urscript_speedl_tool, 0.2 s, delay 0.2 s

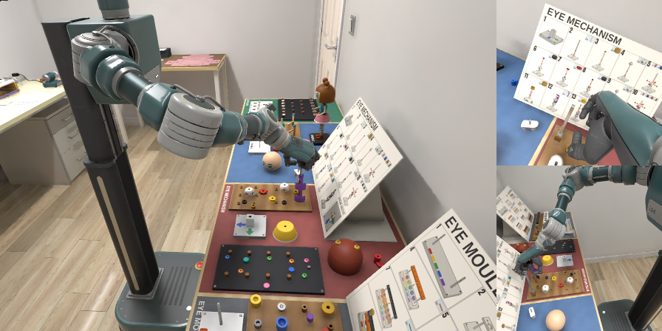R 151 511 832, 10 95 30, 99 -7 -10, 13, tips 17 25 105, 18 63 106, 6 43 73, -10 40 65, -21 39 59. Base. Camera 615, -2 52 85, 100 4 0

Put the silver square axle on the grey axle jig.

speedl(in_tool([-0.001, -0.001, -0.001, 0.00, 0.00, 0.00]), a=5)
rq_move(217)
set_thumb([0.000, 0.000, 0.000])
set_index([0.000, 0.000, 0.000])
set_middle([0.000, 0.000, 0.000])
set_ring([0.000, 0.000, 0.000])
set_little([0.000, 0.000, 0.000])
set_base([0.000, 0.000, 0.00])
